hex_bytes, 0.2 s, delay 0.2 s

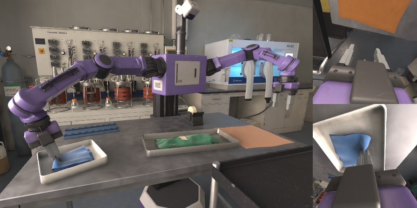R -349 302 543, 21 96 15, -78 26 -57, 3. L 651 187 860, 0 100 0, -30 0 95, 62. Base. Camera 330, 0 20 98, 100 0 0

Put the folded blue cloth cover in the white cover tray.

7F78147F77E87F3803E59800800800800800800584800800800
